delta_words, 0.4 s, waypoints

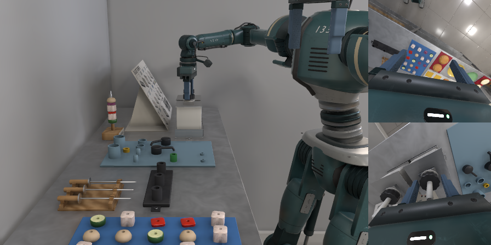R 18 301 1477, 1 100 0, -22 0 -98, 56. L 234 46 684, 0 100 0, 28 0 -96, 110. Base. Camera 1341, 0 27 96, 100 0 0

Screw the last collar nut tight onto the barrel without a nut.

R right 0 ccw 29 L right 0 B500500500
